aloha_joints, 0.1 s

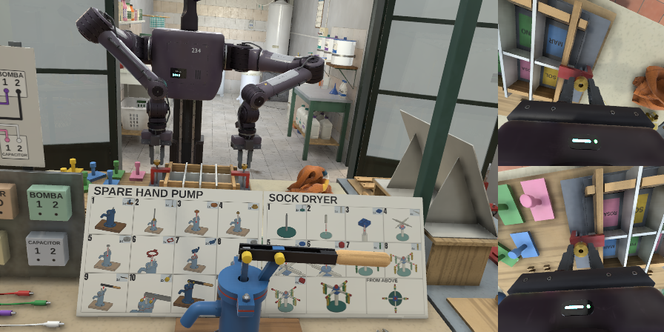R joints 111 17 -137 126 -46 -5 -169, 315 -95 122, -1 0 -100, 4 100 0, 26. L joints 89 66 -115 130 -70 -17 164, 316 245 122, 0 0 -100, -22 98 0, 25. Torso joints 833. Base. Camera 1819 78 664, -93 12 -34, 9 99 8
[1.555, 1.154, -2.002, 2.268, -1.225, -0.289, 2.856, 0.23, 1.942, 0.294, -2.386, 2.207, -0.796, -0.080, -2.942, 0.23, 0.833, 0.000, 0.000, 0.000]

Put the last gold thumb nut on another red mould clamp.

[1.539, 1.148, -2.007, 2.256, -1.207, -0.300, 2.847, 0.00, 1.923, 0.288, -2.394, 2.194, -0.788, -0.092, -2.949, 0.01, 0.833, 0.000, 0.000, 0.000]
